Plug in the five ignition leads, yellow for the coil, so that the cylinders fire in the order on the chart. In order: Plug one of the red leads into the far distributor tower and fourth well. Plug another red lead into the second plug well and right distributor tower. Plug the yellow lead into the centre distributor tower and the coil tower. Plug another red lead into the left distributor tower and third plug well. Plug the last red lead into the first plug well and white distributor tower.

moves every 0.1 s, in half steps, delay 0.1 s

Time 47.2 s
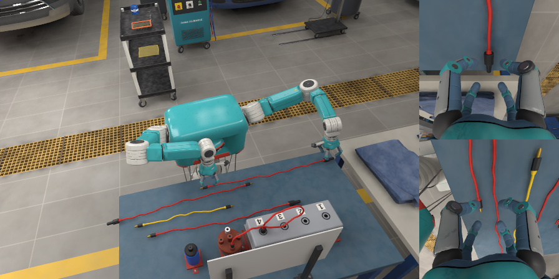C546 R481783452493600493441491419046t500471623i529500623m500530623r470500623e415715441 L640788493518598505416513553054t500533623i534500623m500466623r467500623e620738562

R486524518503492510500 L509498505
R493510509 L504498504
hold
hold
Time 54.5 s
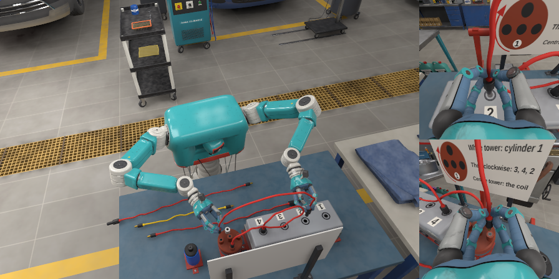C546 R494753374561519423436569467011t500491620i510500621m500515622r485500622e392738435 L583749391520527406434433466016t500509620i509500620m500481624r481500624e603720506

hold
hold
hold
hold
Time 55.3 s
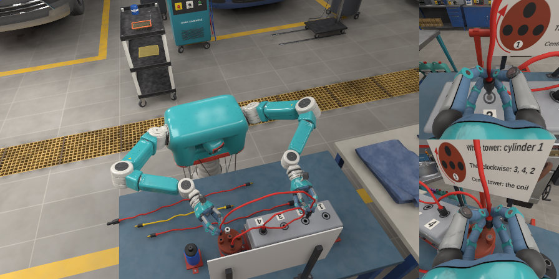C546 R495753373560518422436570467011t500491620i510500621m500515622r485500622e393740434 L583749390521527406435432466016t500509620i509500620m500481624r481500624e602721504

R496510502 L498508502
R494522505 L498520504
R494526505 L496526504
R498520504 L498520504
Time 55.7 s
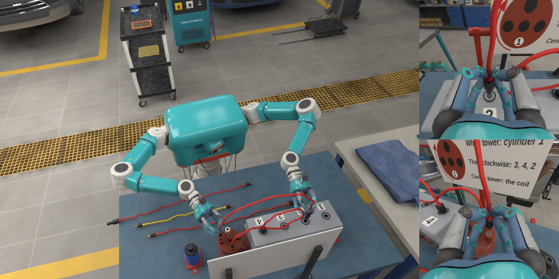C546 R494757373560518422436570467011t500491620i510500621m500515622r485500622e392742433 L583753390521527406435432466016t500509620i509500620m500481624r481500624e603723504

R500514502 L500514502
R502510500 L500510500
R502510498 L500510498
R500508500 L500510500
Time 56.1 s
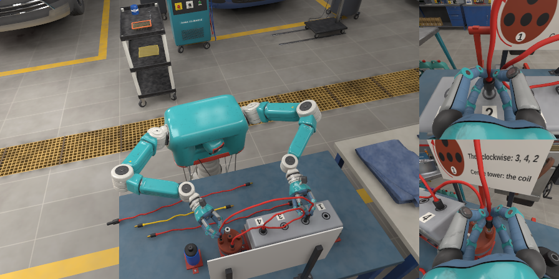C546 R495760373560518422436570466011t500491620i510500621m500515622r485500622e392745433 L583756390521527406435432466016t500509620i509500620m500481624r481500624e604725503

R500508502 L500510502
R500508504 L500508502
R498508502 L500504502
Rt500528476i461500460m500457457r543500457
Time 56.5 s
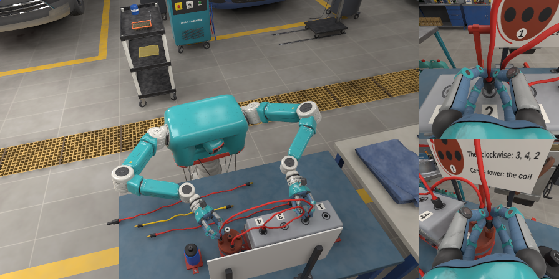C546 R495762373560517422437570466011t500491620i510500621m500515622r486500622e392746432 L583759390521527406435432466016t500509620i509500620m500481624r481500624e604727502

Rt500530471i459500453m500455450r545500449
Rt500533467i458500446m500454443r546500442
Lt500474479i465500466m500546458r546500458
Ri458500447r546500443 Lt500471474i462500459m500548450r548500450
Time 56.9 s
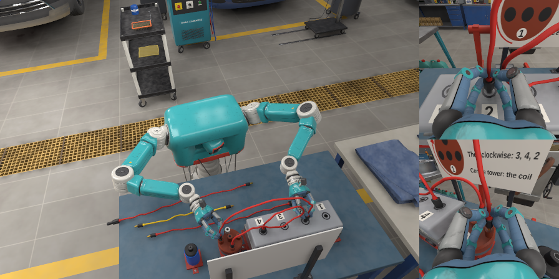C546 R494762373561517422437570466010t500491620i510500620m500515622r486500622e392747432 L583759390521527406435432466016t500509620i509500620m500481624r481500624e604727502

Lt500469470i460500453m500550444r549500444
R500508502 L500502500t500468468i460500450m500550440r550500440
R500516500 L500514500
R500526500504500502500 L500528500502500502500
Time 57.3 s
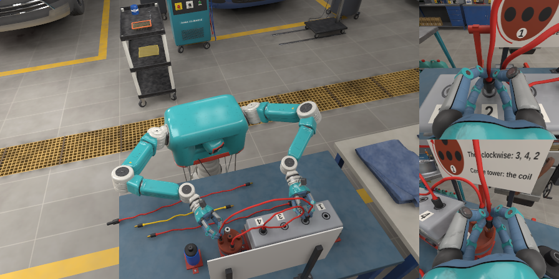C546 R494762374560517422437570466010t500491620i510500620m500515622r486500622e392747432 L583759390521526406435432466015t500509620i509500619m500481623r481500623e604727502

R502534500506500503500e504504498 L500540498504500502500e499510492
R502542498507500505500 L502538496504500502500
L502538498506500501500
L502538496
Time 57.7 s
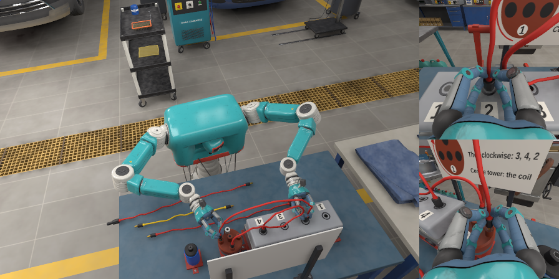C546 R494762374560516422437569465010t500491620i510500620m500515622r486500622e393746432 L582761390521526406435432467015t500509620i509500619m500481623r481500623e604728501

hold
hold
R500542498 Lm500550441
hold
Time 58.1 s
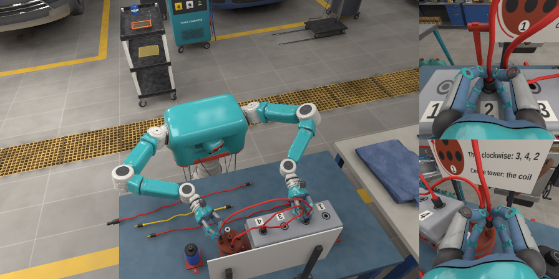C546 R494762374560516422437569465010t500491620i510500620m500515622r486500622e393747432 L582764390521527406435432466015t500509620i509500619m500481623r481500623e604729501

hold
hold
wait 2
R502546498511500505500 L500528500506500501500
R502550496513500507500 L500536500
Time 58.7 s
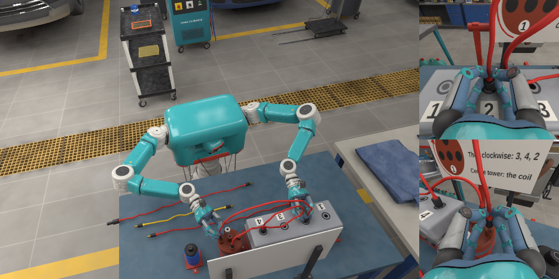C546 R494762374560516422437569465010t500491620i510500620m500515622r486500622e392747432 L582764390521527406435432466015t500509620i509500619m500481623r481500623e604729501

L500538498
hold
hold
R502540498509500505500
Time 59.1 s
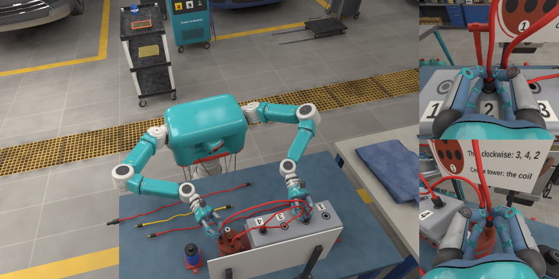C546 R494762374560517422436569466010t500491620i510500620m500515622r486500622e393746432 L582764390521526406435432466015t500509620i509500619m500481623r481500623e604729500

R502534498506500503500
R504532496
R503532494
hold
